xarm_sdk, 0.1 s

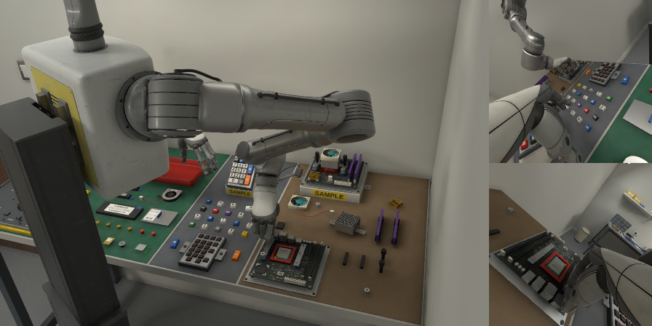R 371 -158 36, -2 -1 -100, -82 -57 2, 0, tips 18 40 122, 19 62 123, 7 47 72, -11 44 64. L 379 193 133, 0 -1 -100, -14 99 -1, 104, tips 9 10 133, 25 -112 135, 7 -113 135, -11 -113 131. Base. Camera -307 -903 880, 54 67 -51, 75 -66 -7
right.set_servo_cartesian([371.1, -157.9, 35.9, 178.9, 0.0, -55.4])
right.set_gripper_position(0)
right.move_thumb(17.9, 39.8, 122.2)
right.move_index(19.0, 62.3, 123.1)
right.move_middle(6.8, 47.3, 71.7)
right.move_ring(-10.7, 43.7, 63.8)
left.set_servo_cartesian([378.6, 192.6, 132.8, -179.7, 0.1, -172.0])
left.set_gripper_position(850)
left.move_thumb(8.8, 9.9, 133.1)
left.move_index(24.9, -112.5, 134.8)
left.move_middle(6.5, -112.6, 135.3)
left.move_ring(-11.3, -113.2, 131.3)
base.move(0.0, 0.0, 0.0)

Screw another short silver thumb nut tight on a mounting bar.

right.set_servo_cartesian([372.3, -159.0, 36.4, 178.9, 0.0, -83.9])
right.move_thumb(21.8, 73.3, 103.9)
right.move_index(26.1, 32.1, 101.9)
right.move_middle(6.8, 47.3, 68.7)
right.move_ring(-10.7, 44.3, 61.9)
left.set_servo_cartesian([378.4, 193.0, 132.8, -179.7, 0.1, -172.0])
